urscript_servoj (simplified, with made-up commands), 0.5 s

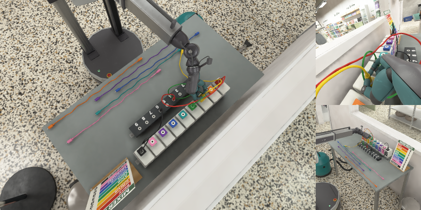R joints -12 81 253 -50 -42 133, 946 96 163, 75 27 -61, 27 -96 -9, 0, tips 19 35 105, 20 58 103, 7 32 70, -8 28 64, -17 31 56. Torso joints 662. Base. Camera 1008 -258 948, -20 18 -96, 61 79 2
servoj([-0.2031, 1.4084, 0.253, -0.8683, -0.7247, 2.3292])
rq_move(255)
set_thumb([0.019, 0.035, 0.105])
set_index([0.020, 0.058, 0.103])
set_middle([0.007, 0.032, 0.070])
set_ring([-0.008, 0.028, 0.064])
set_little([-0.017, 0.031, 0.056])
set_torso([0.662])
set_base([0.000, 0.000, 0.0000])

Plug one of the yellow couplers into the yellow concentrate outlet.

servoj([-0.2031, 1.3975, 0.257, -0.8771, -0.7190, 2.3405])
set_thumb([0.021, 0.056, 0.090])
set_index([0.023, 0.039, 0.090])
set_ring([-0.009, 0.029, 0.063])
set_little([-0.016, 0.031, 0.057])
set_base([0.000, 0.000, 0.0001])
